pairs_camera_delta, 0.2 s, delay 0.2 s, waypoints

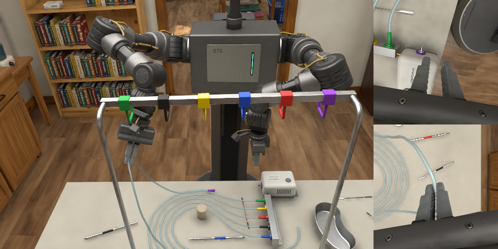R -188 117 1066, -28 93 26, -94 -20 -27, 5. L 270 141 1279, 6 82 58, 6 -58 81, 20. Base. Camera 1013, -7 -81 -58

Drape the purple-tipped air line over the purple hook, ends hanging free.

R: position x=-9 y=-76 z=-76 rotation rx=-7.2 ry=-14.7 rz=+2.7 grip=-5 | L: position x=+0 y=+0 z=+0 rotation rx=+0.4 ry=-0.3 rz=-0.5 | base forward=+0 left=+0 turn_left=+0.0
